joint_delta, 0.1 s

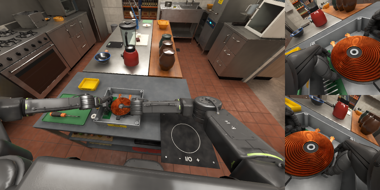R joints 64 9 -99 96 24 -71 108, 460 119 56, -2 29 -96, 100 -2 -3, 33, tips 9 8 104, 11 70 105, 5 36 62, -9 34 55, -18 33 50. L joints 80 71 -118 116 30 -31 89, 460 258 55, -3 -29 -96, -100 -3 4, 33, tips 9 -8 104, 12 -71 105, 5 -37 63, -9 -34 56, -18 -33 50. Torso joints 820. Base. Head 6 52. Camera 129 10 624, 62 6 -78, 10 -99 0

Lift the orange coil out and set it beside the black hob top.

R510500510514511487496498t509502501i503499500m500500500r500500500l500500500 L521509500519525488481497t511498500i503501501m500500500r500500500l500500500 B500500500
